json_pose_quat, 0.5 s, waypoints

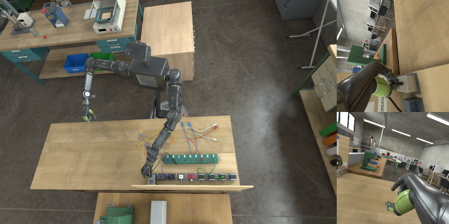R 495 -382 223, 41 46 -79, 89 0 47, 21, tips 15 22 125, 15 72 125, 6 44 74, -10 40 66, -21 39 59. L 760 197 98, 36 34 -87, -72 70 -3, 0, tips 14 -39 124, 24 -51 125, 7 -54 125, -10 -43 56, -22 -42 51. Base. Camera 818 578 1492, -38 -26 -89, -29 95 -15
{"right": {"position": [0.495, -0.382, 0.223], "rotation": [0.004, 0.628, 0.707, 0.326], "gripper": 0.021, "thumb": [0.015, 0.022, 0.125], "index": [0.015, 0.072, 0.125], "middle": [0.006, 0.044, 0.074], "ring": [-0.010, 0.040, 0.066], "little": [-0.021, 0.039, 0.059]}, "left": {"position": [0.760, 0.197, 0.098], "rotation": [0.241, -0.380, 0.889, 0.086], "gripper": 0.000, "thumb": [0.014, -0.039, 0.124], "index": [0.024, -0.051, 0.125], "middle": [0.007, -0.054, 0.125], "ring": [-0.010, -0.043, 0.056], "little": [-0.022, -0.042, 0.051]}, "base": [0.000, 0.000, 0.000]}

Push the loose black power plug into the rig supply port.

{"right": {"position": [0.494, -0.381, 0.223], "rotation": [0.004, 0.627, 0.708, 0.325], "little": [-0.022, 0.039, 0.059]}, "left": {"position": [0.760, 0.199, 0.080], "rotation": [0.235, -0.380, 0.890, 0.088], "thumb": [0.017, -0.055, 0.118], "index": [0.021, -0.043, 0.122], "middle": [0.006, -0.046, 0.122], "ring": [-0.010, -0.044, 0.055]}}
